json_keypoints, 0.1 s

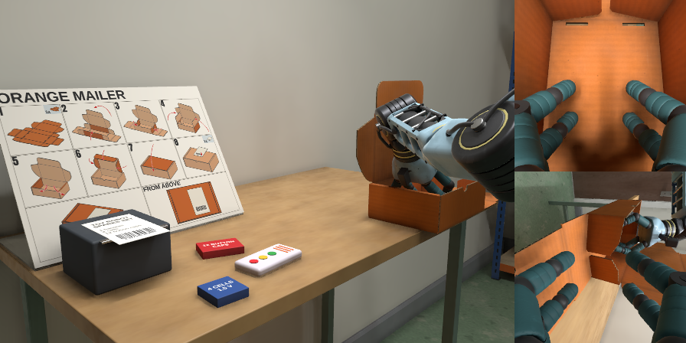R 335 -223 852, 26 89 -37, 5 37 93, 48, tips 19 -32 131, 19 32 131, -19 31 131, -19 -32 132. L 411 -4 808, -8 -57 -82, -99 15 -1, 47, tips 19 32 131, 19 -31 130, -19 -31 131, -19 32 131. Base. Camera 120 947 1057, 60 -78 -19, -80 -61 -1
{"right": {"points": [303.9, -329.8, 896.8, 332.8, -235.2, 820.9, 336.4, -210.1, 883.8], "thumb": [19.0, -31.9, 131.3], "index": [18.6, 32.1, 131.4], "middle": [-18.6, 31.5, 130.9], "ring": [-18.6, -31.8, 131.6]}, "left": {"points": [420.6, 64.5, 906.3, 378.0, 1.4, 807.6, 444.4, -8.5, 808.1], "thumb": [18.7, 32.1, 130.7], "index": [18.6, -31.2, 130.5], "middle": [-18.6, -31.4, 131.1], "ring": [-18.6, 32.0, 130.5]}, "base": [0.0, 0.0, 0.000]}

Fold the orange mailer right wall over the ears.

{"right": {"points": [245.0, -364.1, 895.9, 282.8, -270.6, 822.8, 286.1, -246.9, 885.6], "thumb": [18.2, -31.6, 130.5], "index": [18.6, 31.8, 130.9], "middle": [-18.6, 31.8, 130.9], "ring": [-18.6, -31.7, 131.7]}, "left": {"points": [420.6, 64.6, 898.7, 377.4, 1.5, 800.3, 444.1, -8.5, 800.5], "thumb": [18.7, 32.3, 130.7], "index": [18.6, -31.5, 130.5], "middle": [-18.6, -38.5, 132.2], "ring": [-18.6, 37.7, 131.2]}}
